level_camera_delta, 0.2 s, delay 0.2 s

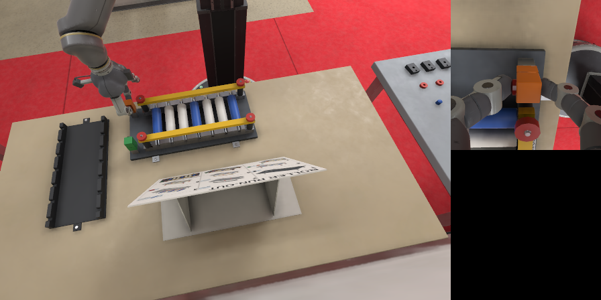R -357 660 507, 0 100 5, -17 -5 99, 25, tips 0 -26 175, 30 99 175, 0 22 177, -30 105 172. Base. Camera 1594, -3 90 44, 100 3 0

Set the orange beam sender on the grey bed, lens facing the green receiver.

R500502500500500500485t500517494i500500500m500474490r500503498
